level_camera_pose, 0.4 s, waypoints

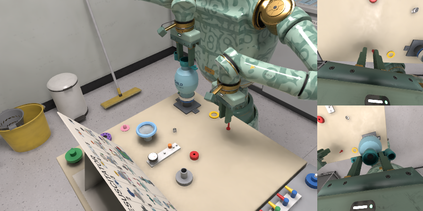R 54 489 855, 0 100 0, -58 0 81, 50. L 167 609 658, -1 100 1, -44 -1 90, 20. Base. Camera 712, -6 63 77, 100 10 0
R513622464500600500442500581050 L542652415499600501456499590020 B500500500

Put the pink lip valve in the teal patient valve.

R511616463500600500442500581050 L542652415499600501455499589020 B500500501
